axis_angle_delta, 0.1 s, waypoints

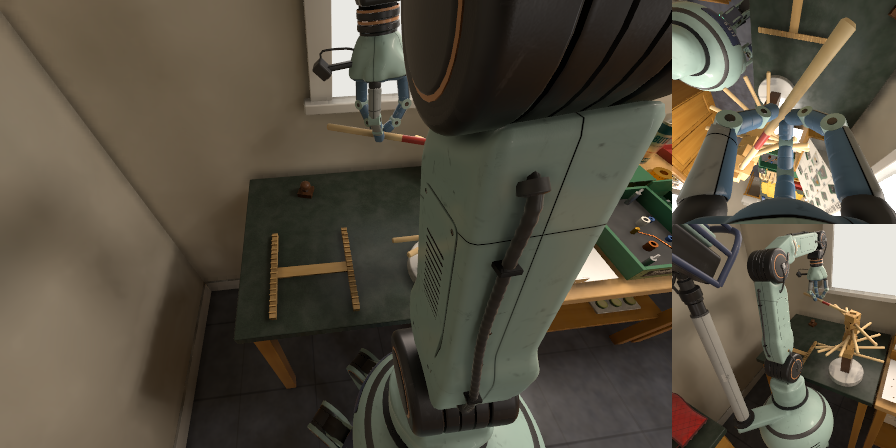R 239 -256 386, -20 5 -98, 36 -92 -12, 6, tips 0 -15 146, 5 6 142, -6 7 143. Base. Head -52 51. Camera 22 150 682, 39 -49 -78, -79 -62 0

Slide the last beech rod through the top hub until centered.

position: -3.8 -1.7 0.0; rotation: -0.63 0.78 0.01 0.6; gripper: 0.0; thumb: 0.0 1.1 -0.6; index: -0.5 -0.7 -0.4; middle: 0.7 -0.7 -0.5
base: 0.0 0.0 0.0
head: 0.4 0.0
